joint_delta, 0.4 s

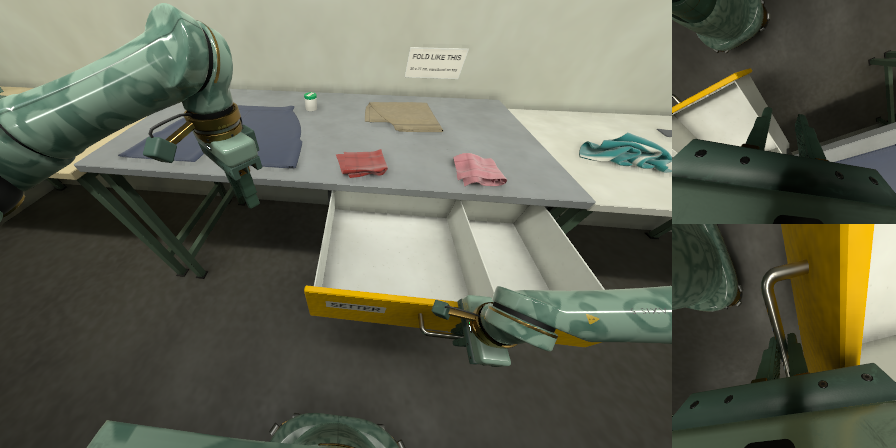R joints 99 57 -129 135 -152 74 -21, 348 -246 743, 12 -1 -99, 99 -1 12, 12. L joints 100 45 -72 108 145 -135 75, 482 205 999, -1 -1 -100, 63 77 -2, 34. Torso joints 244. Base. Head 6 49. Camera 185 8 1276, 66 6 -75, 10 -100 0

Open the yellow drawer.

R500500500499500499500513 B500500500
